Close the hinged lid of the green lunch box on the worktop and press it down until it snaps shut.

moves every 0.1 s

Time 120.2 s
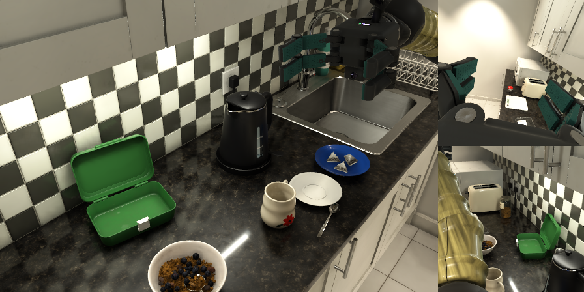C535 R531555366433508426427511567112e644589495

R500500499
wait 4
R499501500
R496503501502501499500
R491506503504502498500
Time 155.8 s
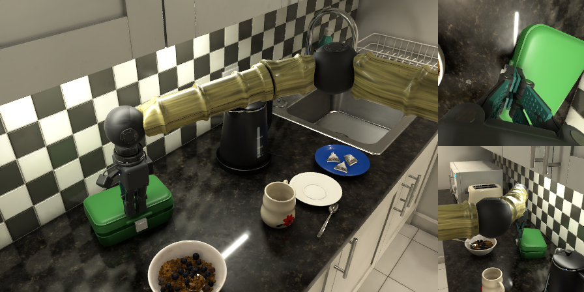C535 R448667421497600502444497583000e562592455

hold
hold
hold
hold
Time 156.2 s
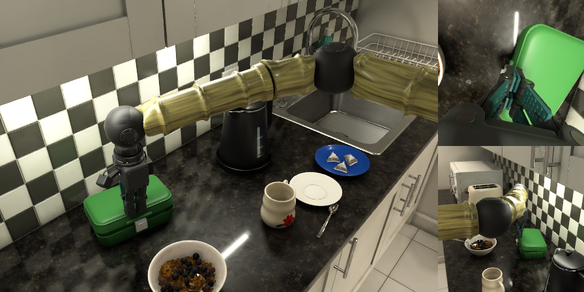C535 R448667421497600502444497583000e562592455

hold
hold
hold
hold
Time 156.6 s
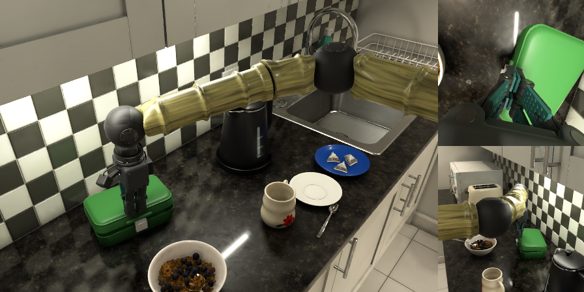C535 R448667421497600502444497583000e562592455

hold
hold
hold
hold
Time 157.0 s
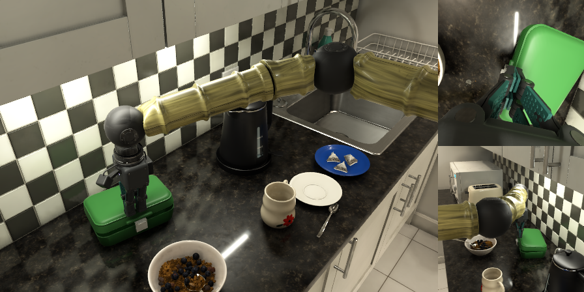C535 R448667421497600502444497583000e562592455

hold
hold
hold
hold
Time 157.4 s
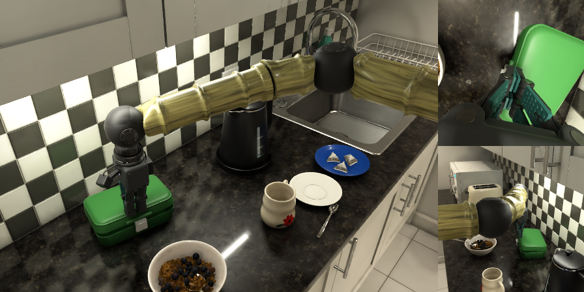C535 R448667421497600502444497583000e562592455

hold
hold
hold
hold
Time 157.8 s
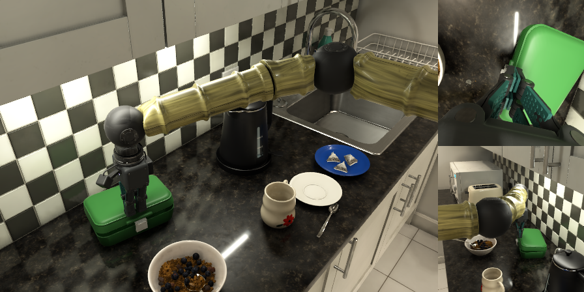C535 R448667421497600502444497583000e562592455

hold
hold
hold
hold
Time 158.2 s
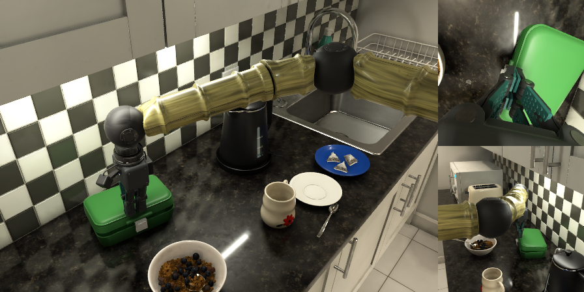C535 R448667421497600502444497583000e562592455

hold
hold
hold
hold
